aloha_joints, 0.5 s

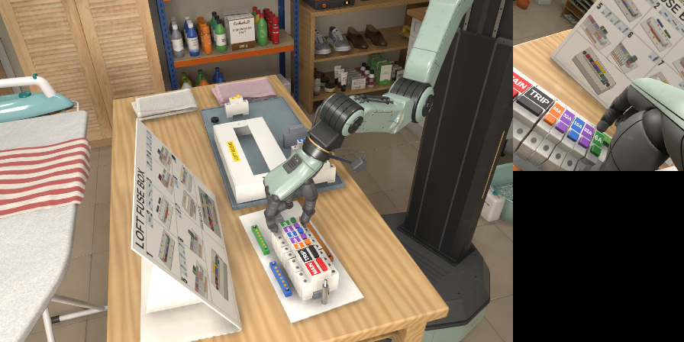R joints -11 26 87 -17 -81 26, 735 82 77, 0 -1 -100, 95 -30 0, 34, tips 20 20 149, 19 94 150, 8 53 80, -13 51 71. Torso joints 686. Base. Camera 1196 627 735, -46 -66 -59, -80 60 -5
[-0.190, 0.462, 1.527, -0.298, -1.413, 0.449, 0.30, 0.020, 0.020, 0.149, 0.019, 0.094, 0.150, 0.008, 0.053, 0.080, -0.013, 0.051, 0.071, 0.686, 0.000, 0.000, 0.000]

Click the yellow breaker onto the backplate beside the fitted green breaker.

[-0.130, 0.431, 1.647, -0.266, -1.487, 0.380, 0.31, 0.020, 0.019, 0.149, 0.019, 0.093, 0.150, 0.008, 0.053, 0.088, -0.013, 0.049, 0.079, 0.685, 0.000, 0.000, 0.000]
